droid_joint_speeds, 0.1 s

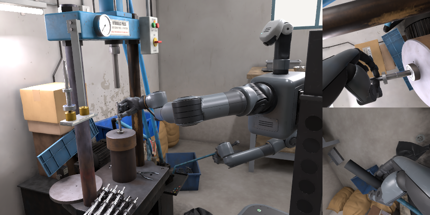R joints -4 11 -54 90 -49 -91 -90, 431 -154 513, 79 -61 0, -12 -16 -98, 18, tips 17 30 124, 25 63 124, 6 64 125, -14 64 121. L joints 39 88 -52 116 3 -59 30, 643 421 844, 44 80 -40, -90 42 -14, 0, tips 17 -34 108, 24 -53 110, 6 -45 63, -14 -43 56. Torso joints 403. Base. Camera -315 1150 1168, 66 -71 -24, -74 -67 -4

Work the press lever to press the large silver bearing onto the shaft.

[0.00, 0.00, 0.00, 0.00, 0.00, 0.00, 0.00, 0.82, 0.000, 0.000, 0.000, 0.000, 0.000, 0.000, 0.000, 0.000, 0.000, 0.000, 0.000, 0.000, -0.04, 0.02, -0.02, 0.04, -0.13, -0.03, 0.01, 1.00, 0.000, 0.000, 0.000, 0.000, 0.000, 0.000, 0.000, 0.000, 0.000, 0.000, 0.000, 0.000, 0.000, 0.000, 0.000, 0.00]
